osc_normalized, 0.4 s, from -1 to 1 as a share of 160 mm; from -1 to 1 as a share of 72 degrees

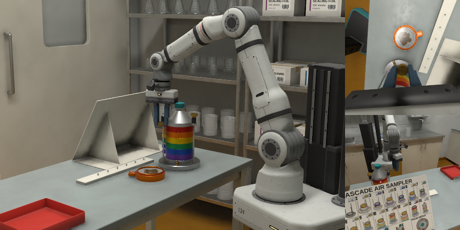R 208 -483 196, 1 0 -100, 64 -77 0, 26. Base. Camera 1144 1181 621, -50 -84 -20, -86 51 0

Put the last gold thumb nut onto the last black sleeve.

[-0.215, -0.312, 0.267, -0.002, -0.002, 0.541, 0.71, 0.000, 0.000, 0.000]
